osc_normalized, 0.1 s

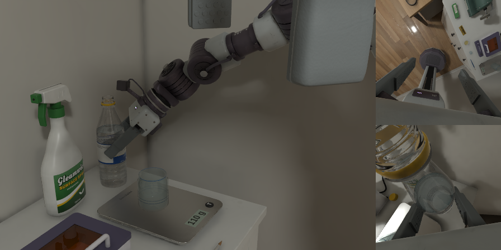R 453 -752 92, 72 -9 -69, -12 -99 0, 59. L 446 -6 483, 0 0 -100, 0 -100 0, 104. Camera 522 165 508, -25 -90 -37, -96 27 0

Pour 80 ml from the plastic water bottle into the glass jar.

[-0.001, 0.006, 0.058, 0.002, -0.008, 0.001, 0.02, 0.000, 0.000, 0.000, 0.000, 0.000, 0.000, -1.00]
